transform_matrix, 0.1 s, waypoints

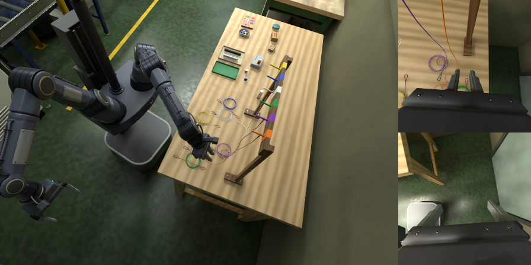R 306 -598 224, 34 4 -94, 10 -99 0, 110. L 674 -96 173, 54 12 -83, 20 -98 -1, 23. Camera 729 -442 1080, -17 42 -89, 85 53 9
right matrix: 0.935 0.101 0.341 0.306 0.095 -0.995 0.035 -0.598 0.343 0.000 -0.939 0.224; gripper: 0.110
left matrix: 0.818 0.196 0.540 0.674 0.158 -0.981 0.115 -0.096 0.552 -0.009 -0.833 0.173; gripper: 0.023

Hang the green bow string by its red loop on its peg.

right matrix: 0.935 0.102 0.340 0.306 0.096 -0.995 0.035 -0.598 0.342 -0.001 -0.940 0.224
left matrix: 0.917 0.196 0.347 0.659 0.180 -0.981 0.076 -0.110 0.356 -0.007 -0.935 0.108
